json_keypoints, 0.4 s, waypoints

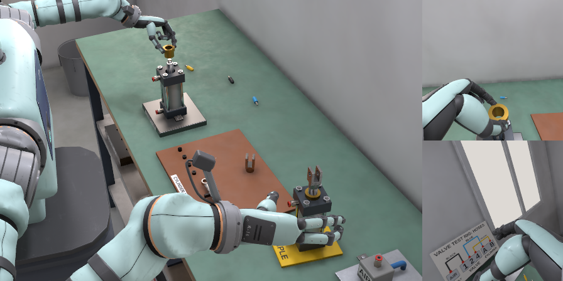R 410 -417 492, 72 57 -39, 63 -77 4, 81, tips 13 -10 103, 18 89 104, 3 90 105. L 384 512 244, 31 -56 -77, -87 -49 0, 18, tips 13 -18 105, 13 -59 105, 6 -38 53. Base. Camera 161 -938 1066, 18 76 -62, 97 -25 -3
{"right": {"points": [323.0, -485.8, 538.2, 378.1, -378.4, 489.6, 441.7, -456.2, 493.7], "thumb": [12.6, -10.3, 103.3], "index": [17.8, 89.0, 104.3], "middle": [3.4, 89.6, 105.3]}, "left": {"points": [347.0, 579.1, 336.7, 367.9, 503.3, 244.2, 400.8, 521.6, 244.2], "thumb": [13.2, -18.2, 104.5], "index": [13.4, -58.9, 105.4], "middle": [5.6, -38.0, 52.9]}, "base": [0.0, 0.0, 0.000]}

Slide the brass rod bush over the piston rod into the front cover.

{"right": {"points": [323.0, -486.0, 537.9, 378.1, -378.6, 489.2, 441.6, -456.5, 493.4]}, "left": {"points": [347.5, 584.2, 329.7, 374.9, 512.0, 237.3, 394.2, 522.7, 237.3], "thumb": [15.2, -35.4, 100.5], "index": [15.3, -42.1, 100.5], "middle": [5.6, -38.0, 52.8]}}
